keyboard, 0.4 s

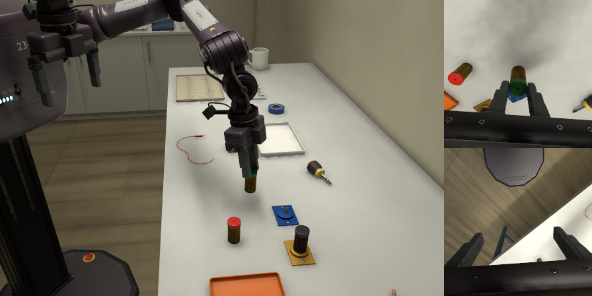R -305 278 702, 0 100 0, 52 0 86, 110. L 66 491 730, 15 99 -9, 52 0 85, 29. Camera 600, 0 51 86, 100 0 0

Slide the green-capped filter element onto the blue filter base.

L> d51 r1 s25 x27
